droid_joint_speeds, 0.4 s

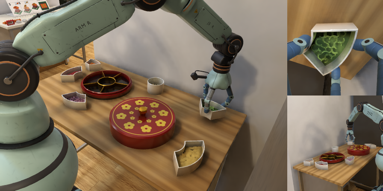R joints 32 50 68 6 54 -31, 518 -337 70, 1 0 -100, 100 -7 1, 70, tips 0 -51 147, 33 20 146, -33 21 146. Torso joints 260. Base. Camera -227 -514 556, 69 48 -54, 58 -81 3

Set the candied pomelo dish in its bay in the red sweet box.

[-0.26, -0.55, 0.82, -0.03, -0.30, -1.09, 0.61, 0.000, 0.000, 0.000, 0.000, 0.000, 0.000, 0.000, -0.004, 0.000, 0.000, 0.000, 0.000, 0.000]
